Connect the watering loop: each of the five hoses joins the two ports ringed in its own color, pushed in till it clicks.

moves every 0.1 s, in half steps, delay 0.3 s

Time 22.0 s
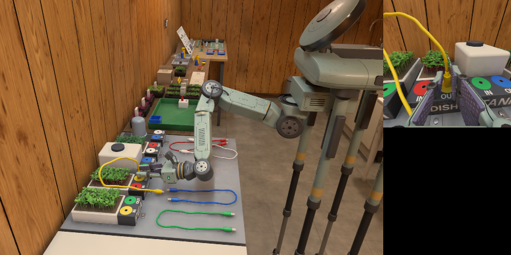C527 R452669482403518517518501598018e521611548

hold
R506500500
R514498499
R526490496500500498500
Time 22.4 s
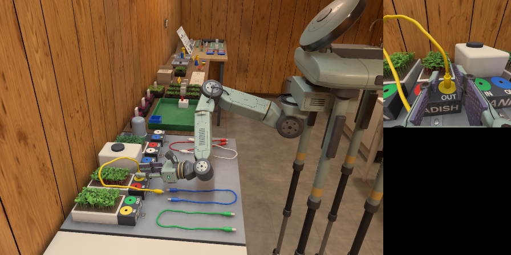C527 R452669482403518517518501598034e521611548

R544478492497500492500
R559462489496500480500
R567446488495500466500e524448526
R571444486494500448500e524468544
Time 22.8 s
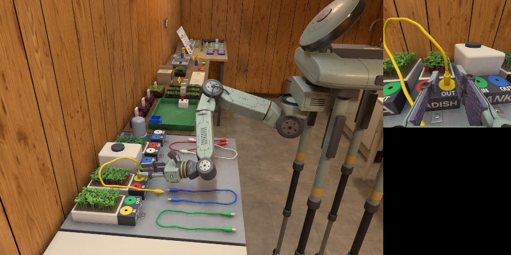C527 R456667481403519517518501598034e521610548

R571450484492496432500e520490553
R565470485492492422500e514508545
R561480483491490418500
R553490484490488429500
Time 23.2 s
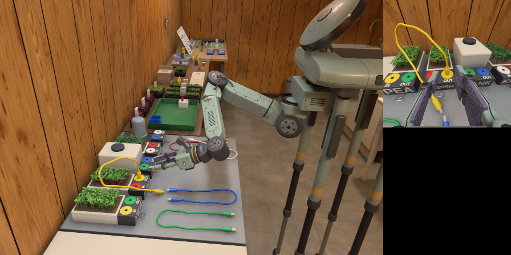C527 R471657479412545516518500598034e525602554

R537492485492490447500
R521496490495494466500
hold
hold
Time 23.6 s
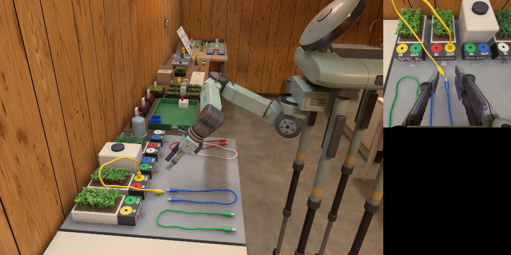C527 R482653475446584506510499599034e527605561

hold
hold
hold
R500502500
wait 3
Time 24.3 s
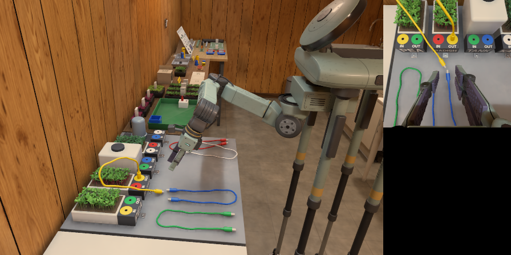C527 R484653475455589504508500600034e526606561

R492512499502490494500
R482524495505480486500
R469540490508468477500
R461548485508460473500
R455554486506454471500
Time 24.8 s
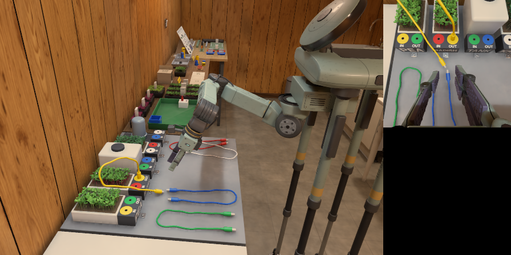C527 R483653474456590504506499600034e526607561

R455556486504452472500
R459554487502454476500
R463552487500458478500
R473550490501472486500
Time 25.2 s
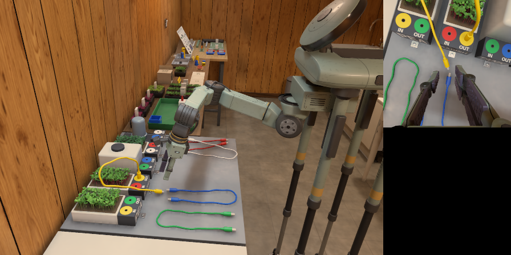C527 R476663472473596499479495598034e523614557

R486546495500486494500
R494538497
R496526500
hold
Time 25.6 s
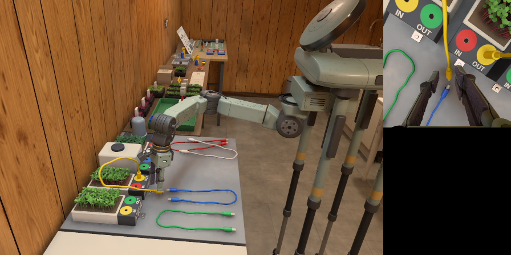C527 R468674470490599494452500588034e519623551

R500504500
hold
hold
R500500500500500500466
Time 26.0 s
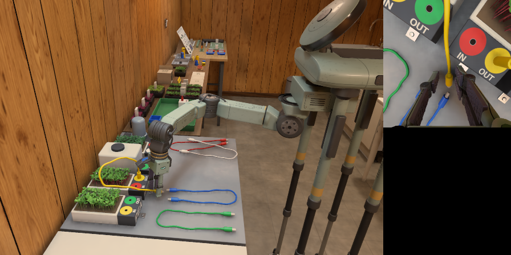C527 R467680469490599494450500587034e519626551

hold
hold
hold
hold
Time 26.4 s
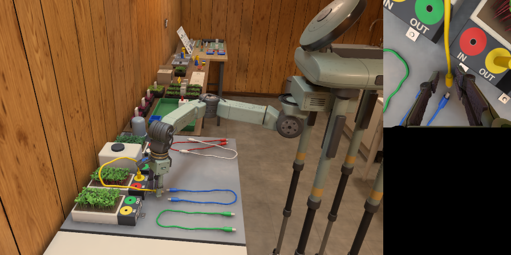C527 R467680469490599494450500587032e519626551

hold
hold
hold
hold
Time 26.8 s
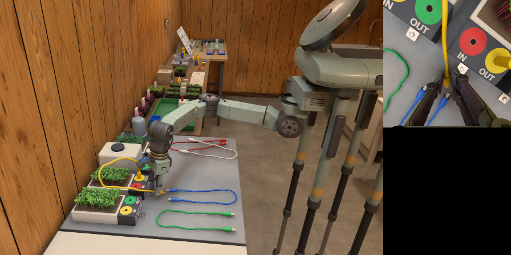C527 R467680469490599494450500587015e519626551

hold
R500492500
R500480500
R502462496500502504500
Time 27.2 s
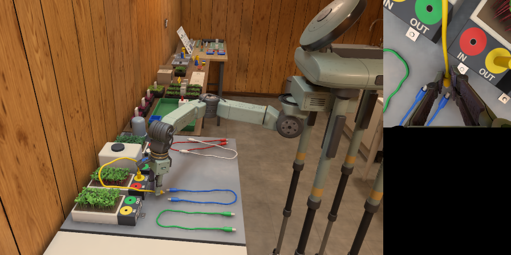C527 R467680469490599494450500587015e519626551

R507446489499506510500
R518440472496512522500
R530446453493522537500
R529456437490530551500e505460492
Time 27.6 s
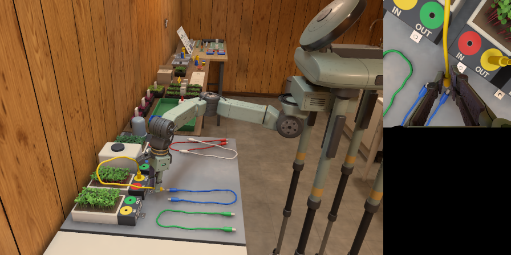C527 R467674469488599494451500587015e519624551

R512464431489534559500e499466466
R486468425487536563500
R456470423487538565500
R438472429487536563500
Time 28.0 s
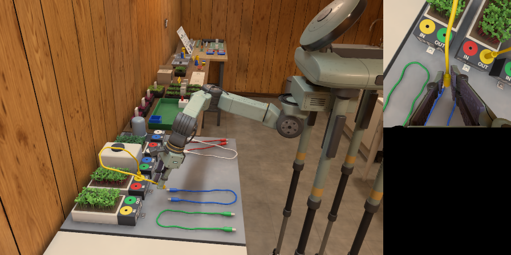C527 R472664459459591493468492594015e520615551

R432474433485532561500
R435482443486524555500
R443500461489516543500
R450518478492510531500
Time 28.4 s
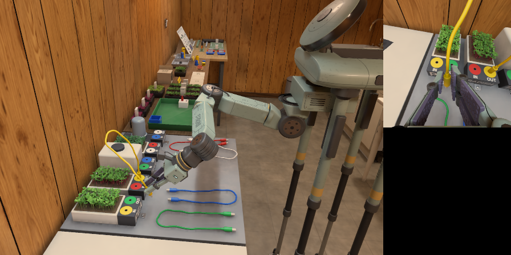C527 R463658443423564502497493600015e519611535

R457532493497504516500
R468532503501500508500
R478524506
R488514503500500502500
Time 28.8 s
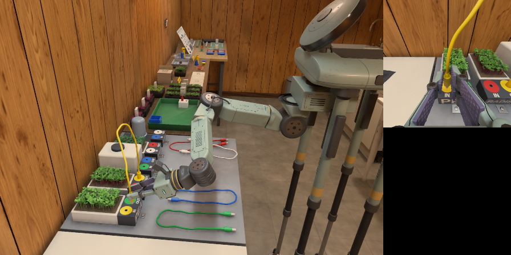C527 R452658436409540508509501600015e518615520

hold
hold
hold
hold
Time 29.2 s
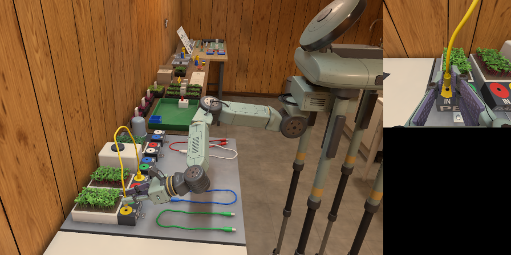C527 R448663436408538507508501600015e517618519

hold
hold
hold
R498510502502500500500
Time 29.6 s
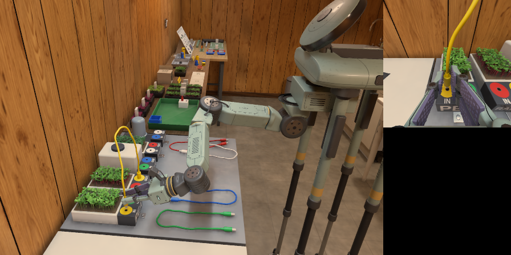C527 R448663436408538507508500600015e517618519

R498520502
R498526500
R498522500
R500514500
hold
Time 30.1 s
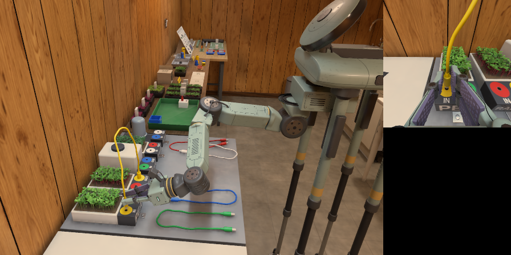C527 R448665437408538508508500600015e517619519

hold
hold
hold
R498520500502500496500
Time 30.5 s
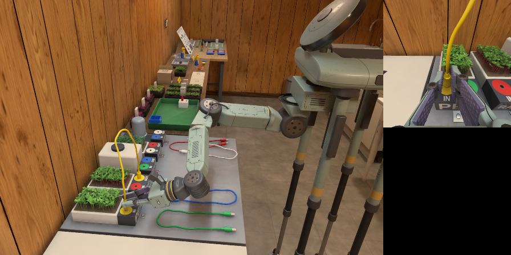C527 R448667437408537508508500600015e517621518

R496530500501500492500
R494540500499500490500
R494546502499500488500
R494552500
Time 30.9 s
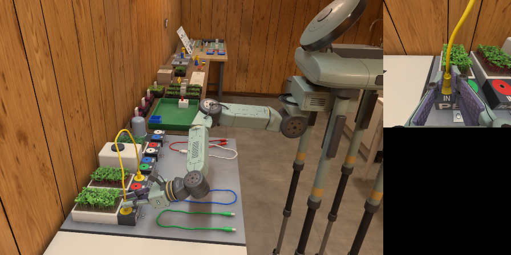C527 R448667437408538508508499600015e517621518

R494556500
R494558500
R496560500
R494564502
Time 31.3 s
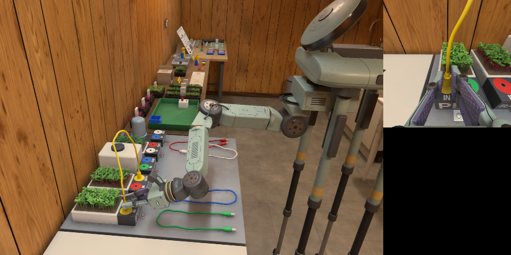C527 R447668437408539508509500600015e517622518

R494566502501500486500
R494564502
hold
hold
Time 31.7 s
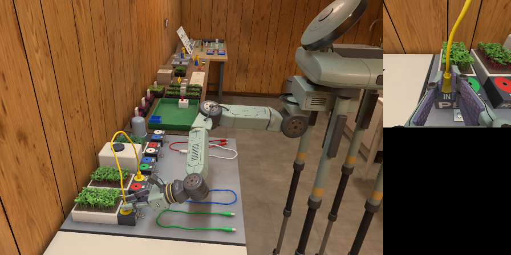C527 R447670437408538508509500600015e517624518

R498530502499500492500
R500506502500500498500
R500498502
R500494502
R500494502500500500500
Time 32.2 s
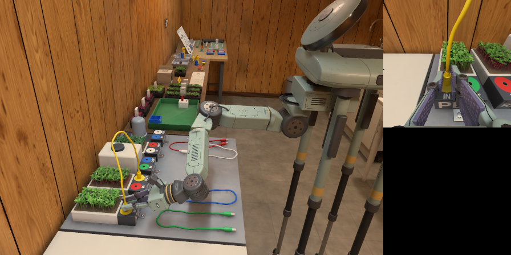C527 R447670437408537508509499600015e517624517

hold
hold
R500494502500502500519
hold
hold
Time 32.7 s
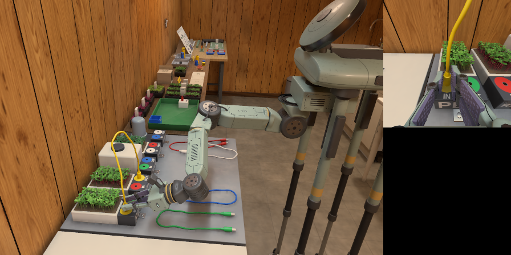C527 R447670437408538508509499600015e517623518

hold
hold
hold
R502500500e502490496
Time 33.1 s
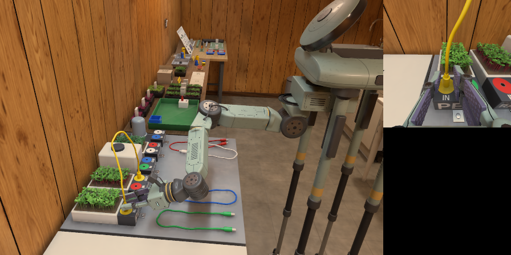C527 R447669437408538509510499600030e517622518

R508498499e502488498
R516490497e502488500
R532480495500500496500e502486504
R546468496499500490500
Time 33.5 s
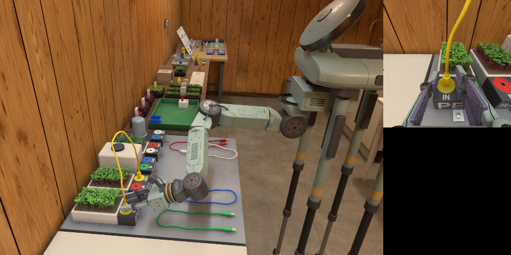C527 R447669437408538509509499600034e517622518

R562456497500498480500
R568446496504496470500
R564450501515486463500
R553462508529474460500
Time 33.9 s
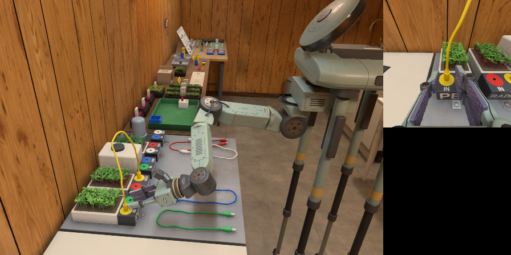C527 R455664436410542508509499600034e517618518

R541478517543458462500
R532490523551444466500
R526496526552434470500
R524498526548432470500
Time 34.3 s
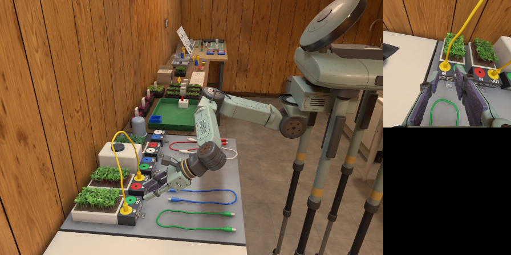C527 R468655437423563505493484599034e519610523

R524498526546428472500
R524498526542426474500
R526496528538422477500
R526496526536420479500
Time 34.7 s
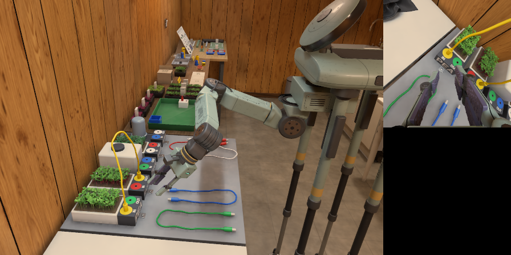C527 R473654442438578498446459573034e521603533

R524500526533418483500
R524506526533416487500
R524512528533416491500
R526518526534418497500
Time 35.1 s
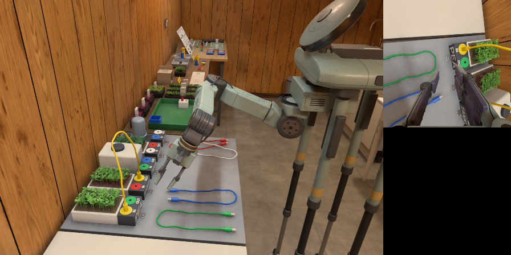C527 R479653448455589490412457519034e522602542

R524522526532418499500
R524522528532416501500
R525522530532416501500e500516524
R526524528530414502500
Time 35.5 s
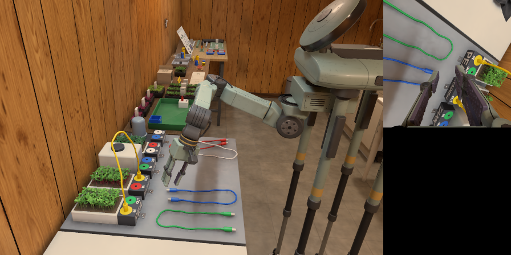C527 R484656453466593488417464457034e523604549

R524524526528418500500
R522522524526422498500
R516516519520442498500
R509510513512462499500
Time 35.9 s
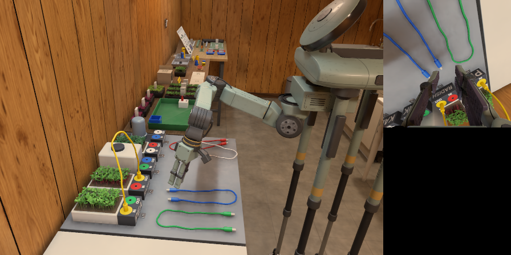C527 R489660459472595489459478411034e523607554

R506506505506480500500
hold
hold
hold
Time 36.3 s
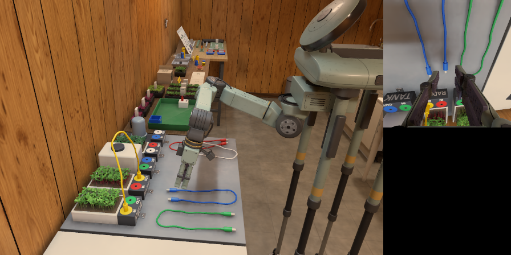C527 R492663463476597491495490401034e524608557

hold
R494514498504502498500
R490532497506502496500
R486552495509502493500
R482564495513502491500
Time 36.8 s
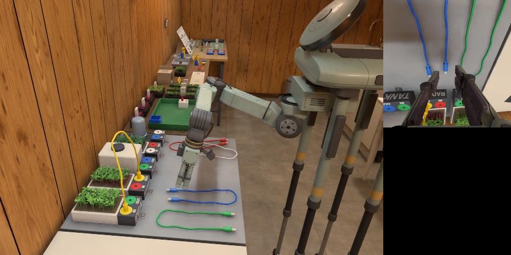C527 R493664463476597491496490401034e524609557

R486564495511502493500
R492554499
R498536500502500500500
R500522500
